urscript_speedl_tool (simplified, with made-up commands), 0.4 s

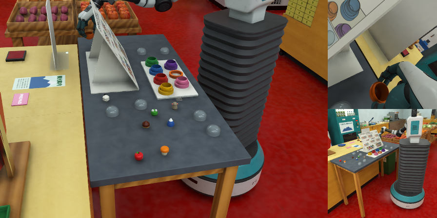R -352 574 1558, -1 100 0, -73 0 -69, 42, tips 15 17 124, 24 74 125, 6 74 125, -10 40 64, -21 39 58. Base. Camera 1463, 3 55 84, 100 -5 0

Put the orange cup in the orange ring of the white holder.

speedl(in_tool([0.051, -0.094, -0.057, 0.01, 0.00, 0.69]), a=5)
rq_move(185)
set_thumb([0.000, 0.000, 0.000])
set_index([-0.001, -0.004, -0.001])
set_middle([0.002, -0.004, -0.001])
set_ring([0.000, 0.000, -0.011])
set_little([0.001, 0.001, -0.006])
set_base([0.000, 0.000, 0.000])
